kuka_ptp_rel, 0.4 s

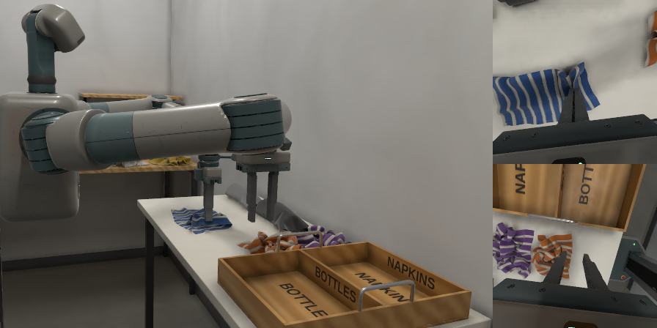R joints 102 46 -96 112 -81 89 -24, 554 -227 128, 0 0 -100, -100 0 0, 41. L joints 97 34 -104 114 92 -77 77, 533 121 33, 0 -4 -100, -6 -100 4, 2. Torso joints 604. Base. Camera 47 -1274 445, 40 90 -16, 92 -40 4

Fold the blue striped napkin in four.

L: PTP_REL {A1 0.63, A2 4.50, A3 2.52, A4 0.69, A5 3.24, A6 0.87, A7 -4.27}
L: GRIP(0.0)
